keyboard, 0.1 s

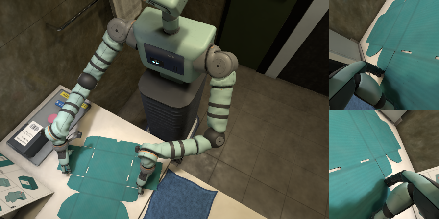R -478 919 236, -13 99 10, 2 11 -99, 81, tips 13 -10 103, 18 90 104, 3 90 105. L -107 921 144, 16 99 3, 47 -10 88, 81, tips 13 10 103, 17 -89 104, 3 -90 105. Base. Camera 1757, -2 87 49, 100 2 0

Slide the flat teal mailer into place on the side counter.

L> index 1 0 0
